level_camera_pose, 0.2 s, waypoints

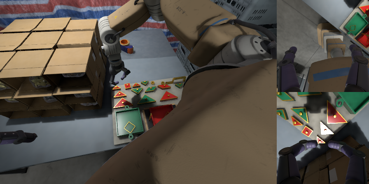R -108 520 425, 1 100 0, -64 0 -77, 22, tips 0 -20 130, 0 19 131. L -262 227 -9, 0 100 0, 67 0 74, 126, tips 0 75 146, 0 -74 147. Base. Head -48 56. Camera 707, 0 83 56, 100 0 0
R473630356501600500436500423022t500500500i500500500 L434557248500600500567500574126t500500500i500500500 B500500500 E500500

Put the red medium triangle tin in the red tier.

R468642356500600501437501423022
